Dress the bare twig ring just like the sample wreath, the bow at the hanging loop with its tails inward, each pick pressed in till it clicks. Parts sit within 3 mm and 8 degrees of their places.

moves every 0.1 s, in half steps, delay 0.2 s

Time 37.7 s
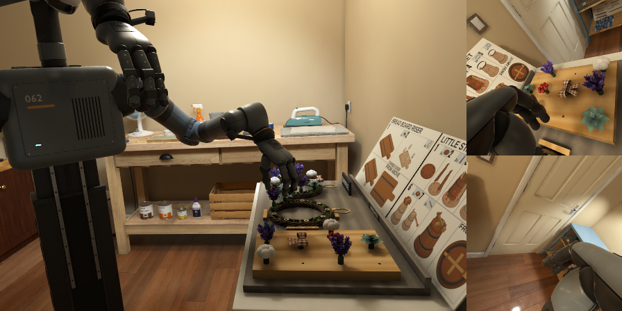C513 R462505399500600501556501417096t517487622i529606623m506607625r482607621e368472382 L524574469500600500439500579055t517489624i527418624m506417624r487460567e463544565

L472502399500502498500
L472502397500504498500
L472502399
L475504403498502500500
L477504411498502500500
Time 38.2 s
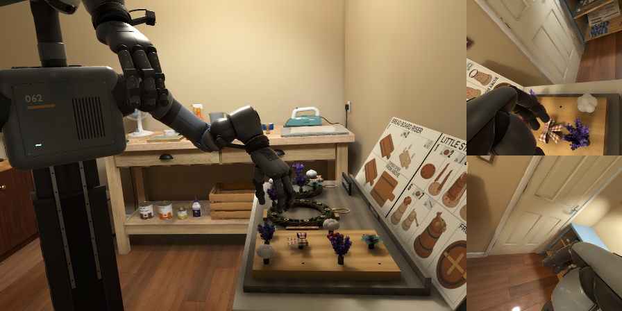C513 R462505399500600501556501417096t517487622i529606623m506607625r482607621e368472382 L517575444500600501440499580055t517489624i527418624m506417624r487460567e478548548

L482506431
L486508452498502500500
L491506474
hold
hold
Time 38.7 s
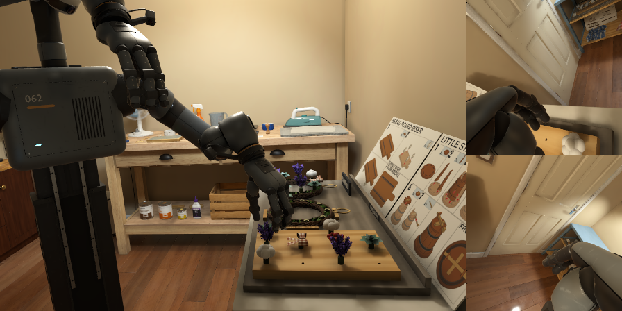C513 R462505399500600501556501417096t517487622i529606623m506607625r482607621e368472382 L512576427500600500441500581055t517489624i527418624m506417624r487460567e484551534

hold
L498516498
L496534494
L496550496
L498558498
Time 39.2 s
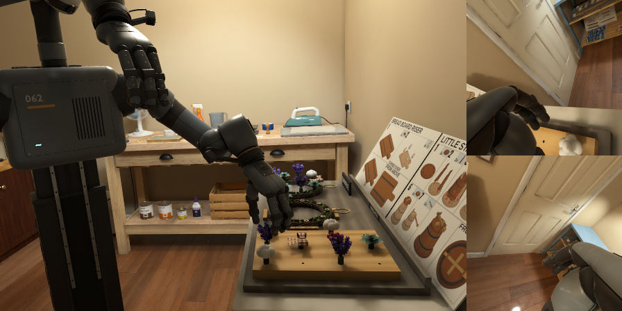C513 R462505399500600501556501417096t517487622i529606623m506607625r482607621e368472381 L512581427500600500441500581055t517489624i527418624m506417624r487460567e483552534

L498554500
L498540502
L498528502500500500500
L500520500
L500510500
